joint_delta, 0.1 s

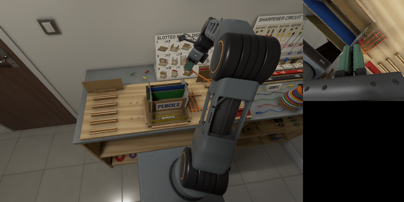R joints 19 25 89 18 75 -77, 514 -99 287, -3 33 -94, 78 -58 -23, 6. Torso joints 585. Base. Head -8 55. Camera 11 156 753, 57 -8 -82, -14 -99 0

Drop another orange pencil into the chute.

R436444573498462447494 B500500500 E500500
